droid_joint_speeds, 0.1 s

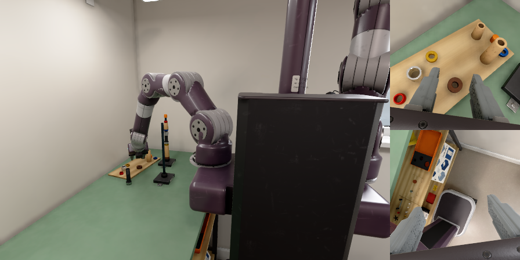R joints 27 -12 8 144 39 43 95, 286 -193 288, 24 36 -90, 51 -84 -20, 94. L joints 59 43 35 77 135 25 25, 407 637 84, 59 40 -70, 57 -82 0, 47. Torso joints 795. Base. Camera -539 104 504, 94 21 -25, 22 -98 0

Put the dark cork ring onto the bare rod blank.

[0.02, 0.01, 0.00, 0.00, 0.00, 0.00, -0.02, 0.00, -0.06, 0.18, -0.03, -0.17, -0.01, 0.02, 0.00, 0.50, 0.001, 0.000, 0.000, 0.00]
